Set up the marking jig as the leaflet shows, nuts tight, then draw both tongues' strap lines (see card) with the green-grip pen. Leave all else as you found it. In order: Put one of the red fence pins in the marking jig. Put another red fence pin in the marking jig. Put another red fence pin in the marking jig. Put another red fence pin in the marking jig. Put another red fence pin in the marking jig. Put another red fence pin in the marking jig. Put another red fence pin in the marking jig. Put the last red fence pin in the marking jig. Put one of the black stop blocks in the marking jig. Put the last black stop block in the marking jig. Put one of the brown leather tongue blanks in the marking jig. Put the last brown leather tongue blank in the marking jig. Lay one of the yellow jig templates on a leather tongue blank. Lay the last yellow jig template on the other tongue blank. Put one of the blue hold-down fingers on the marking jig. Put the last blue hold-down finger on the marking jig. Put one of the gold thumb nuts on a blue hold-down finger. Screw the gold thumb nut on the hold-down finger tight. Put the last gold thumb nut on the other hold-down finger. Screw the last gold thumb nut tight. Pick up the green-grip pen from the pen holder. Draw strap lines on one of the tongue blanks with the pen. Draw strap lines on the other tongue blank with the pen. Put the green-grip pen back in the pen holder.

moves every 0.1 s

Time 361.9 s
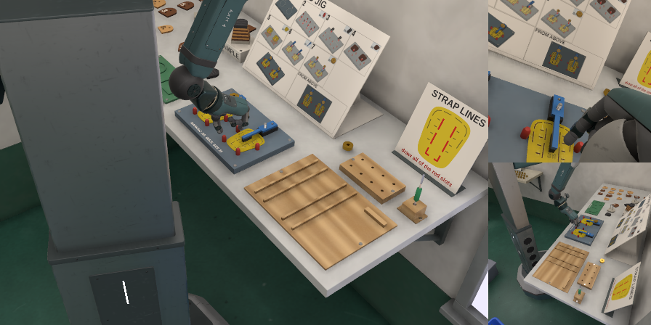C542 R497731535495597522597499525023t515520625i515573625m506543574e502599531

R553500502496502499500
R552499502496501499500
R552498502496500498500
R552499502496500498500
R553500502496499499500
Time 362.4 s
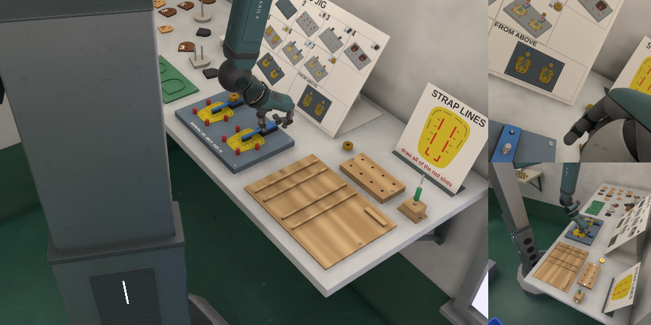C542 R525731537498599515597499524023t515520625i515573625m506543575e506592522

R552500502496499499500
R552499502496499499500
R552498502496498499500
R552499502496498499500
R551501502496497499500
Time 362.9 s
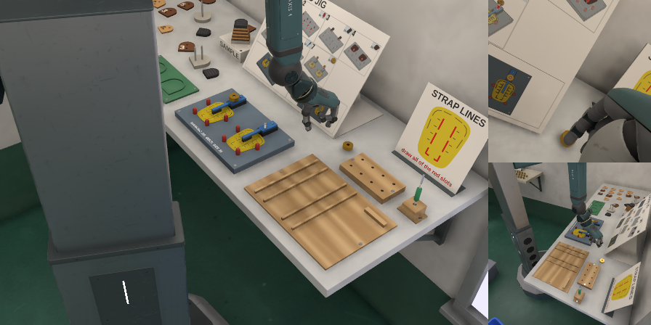C542 R552731539498600507596500527023t515520625i515573625m506543574e508593517

R549505502496497499500
R544511502496497499500
R529518501497497499500
R513522500498497498500
R504515500
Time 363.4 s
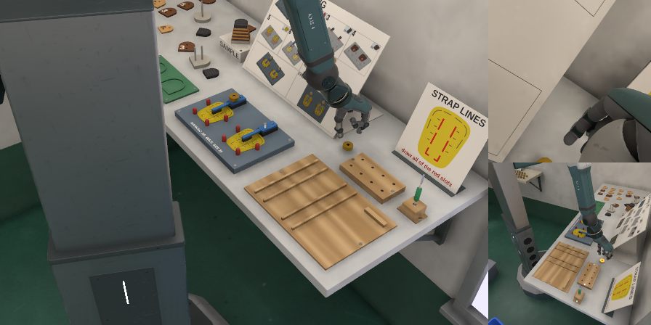C542 R571738540499600500595501532023t515520625i515573625m506543574e509606514

hold
R500500499
R499501499500500500500
hold
hold
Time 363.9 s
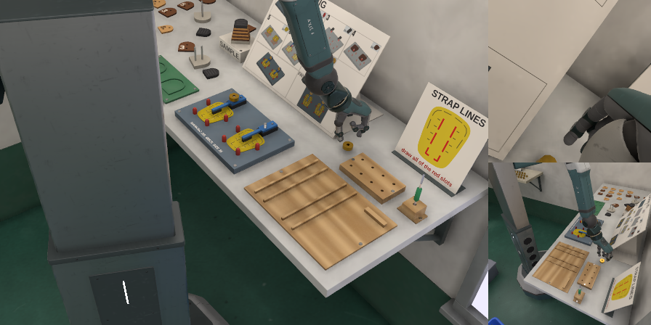C542 R571740540500600500595500532023t515520625i515573625m506543574e509608514

R499505499
R499510498
R499514498
R500514499
R500513500
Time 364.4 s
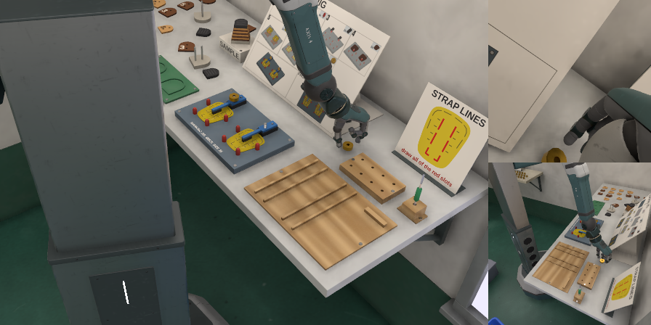C542 R571744539500600500595500532023t515520625i515573625m506543575e508613514

R500510500500500500500
hold
hold
R500500500
Rt501511500i500489500
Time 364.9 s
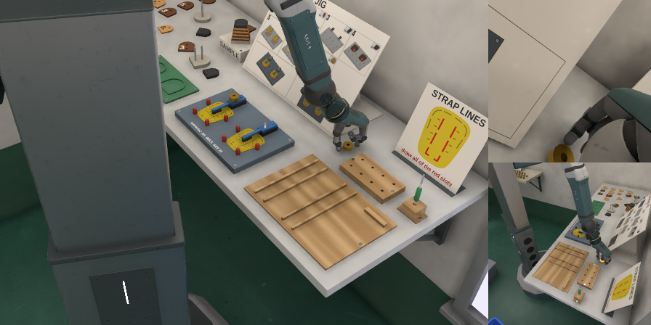C542 R571748539500600500595500532023t515521625i515573625m506543574e508616514

Rt501504499i500496499m500500499
Rt500504500i500496500m500501500
Rt500505500i500495500
Rt500503500i500497500
Rt500505500i500495500
Rt500503499i500496499m500500499
Rt501507498i501492498m500500497
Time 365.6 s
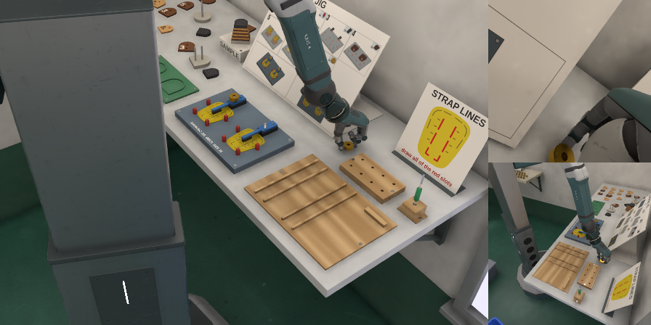C542 R571748539500600500595500532012t515528625i515566626m506544574e508616514

Rt500508498
Rt500509498i501491498m500500497
Rm500500497
Rt501509498m500500497
Rm500500497
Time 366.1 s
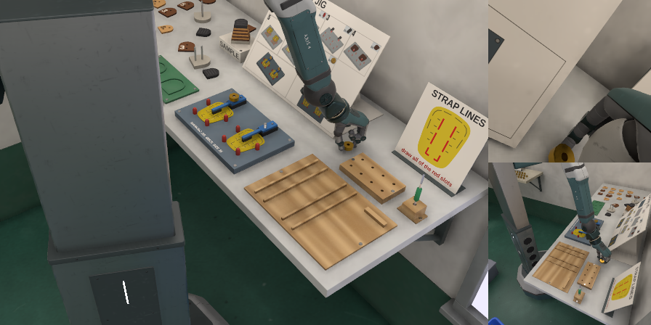C542 R571748539500600500595500532011t515528624i515564626m506544569e508616514

R500499500
R500496500m500500497
R500488500
R501478499m500500497
R496468501
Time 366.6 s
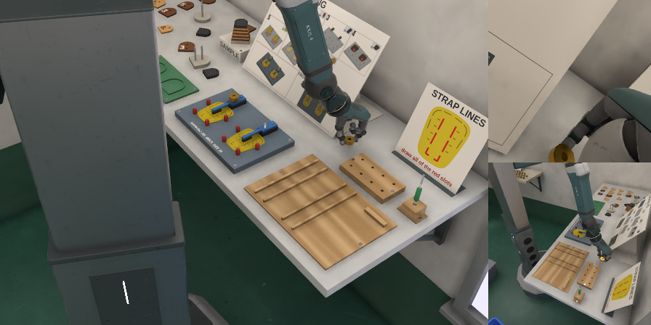C542 R571741539500600500595500532011t515528624i515564626m506544565e509611514

R486462503500499500500m500500497
R472468506500497500500
R458483509500495500500
R450496511500494501500
R448503512500494501500
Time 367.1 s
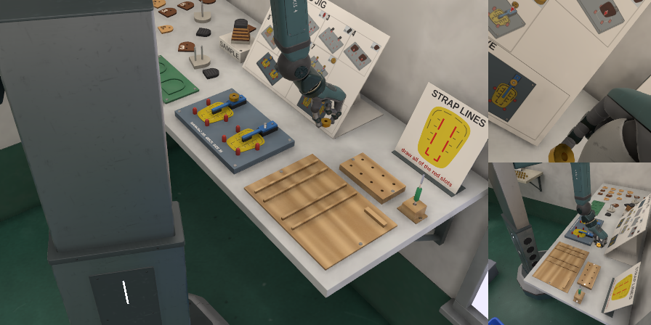C542 R552731543501600500592500539011t515528624i515565626m506544563e508593519

R448504513500493501500
R447503512500493501500
R448502512500492500500
R449501512500492500500
R456503511500493501500
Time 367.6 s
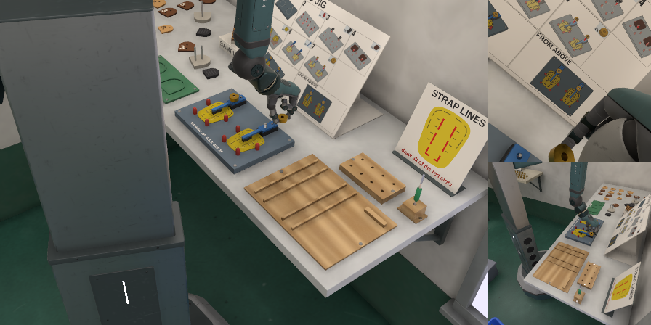C542 R525732548500600500586500551011t515528624i515564626m506544563e502591529

R467506509500494501500
R478506506500496501500
R488504504500498500500
R495502502
hold
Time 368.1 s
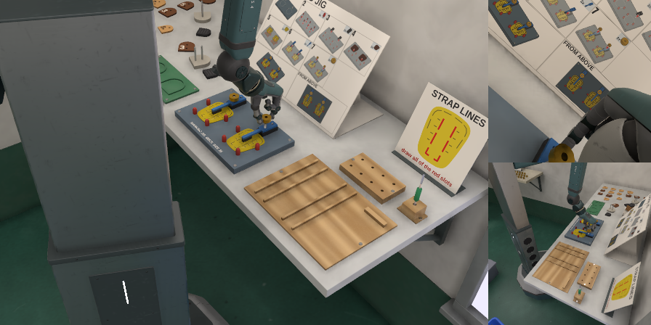C542 R517734550500600500583500556011t515528624i515564626m506544563e500593534

hold
hold
R500502500500500500500
R499505500
R499506500
R500505500
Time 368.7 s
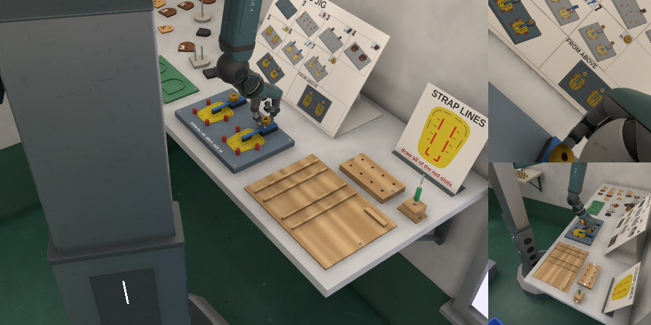C542 R517736550500600500583500556011t515528624i515564626m506544563e500595534

R500503500
hold
hold
R500502500
R500505500
R500504500
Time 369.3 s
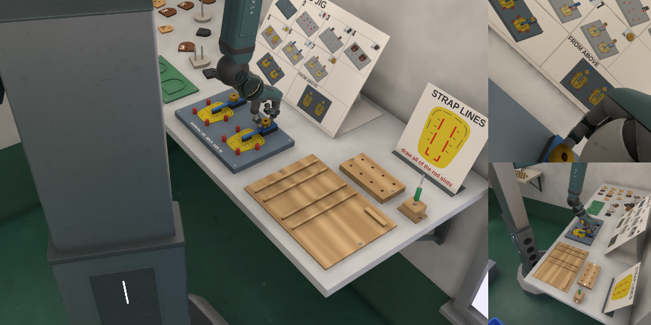C542 R517738550500600500583500556011t515528624i515564626m506544563e500597534

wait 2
Rt500507498i501494498m500501500
Rt500502500i500498500m500501500
Rt500499500i500501500m500499500
Rt500497500i500503500m500499500
Rt500495500i500505500
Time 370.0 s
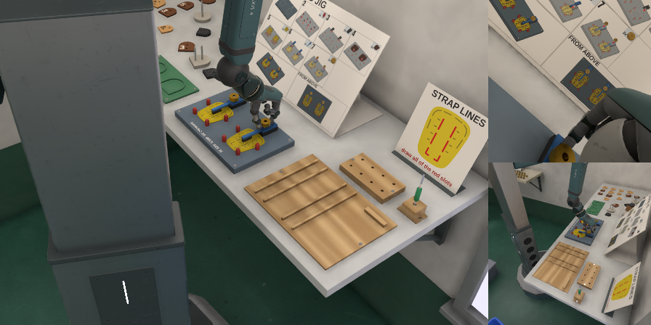C542 R517738550500600500583500556015t515526625i515566626m507544563e500597534

Rt500490500i500511500m500500504
Rt500493500i500508500m500500507
Rm500501507
Rm500500506
Rm500500505
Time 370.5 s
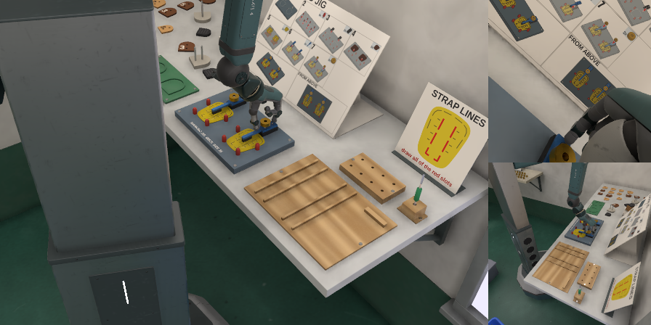C542 R517738550500600500583500556026t515518625i515575626m506544571e500597534

Rt500498500i500503500
R498500499
R495499497t500496500i500505500m500500501
R494498496i500503500
R494498496t500495500i500504500
